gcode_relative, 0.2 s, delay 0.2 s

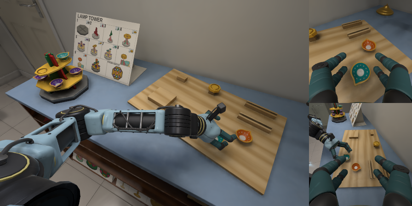R 544 -205 1037, 21 79 -57, 97 -26 0, 64, tips 19 -40 131, 19 40 131, -19 40 131, -19 -40 131. L 489 -33 869, 60 -55 -58, -67 -74 0, 64, tips 19 41 131, 19 -40 131, -19 -40 131, -19 40 131. Base. Head 27 45. Camera 126 36 1295, 63 32 -71, 45 -89 0

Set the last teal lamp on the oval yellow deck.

T1 G91 G1 X0.0 Y0.0 Z0.0 A0.0 B0.0 C0.0 S64.6
T2 G91 G1 X-0.1 Y1.0 Z-9.6 A0.0 B0.0 C0.0 S64.4
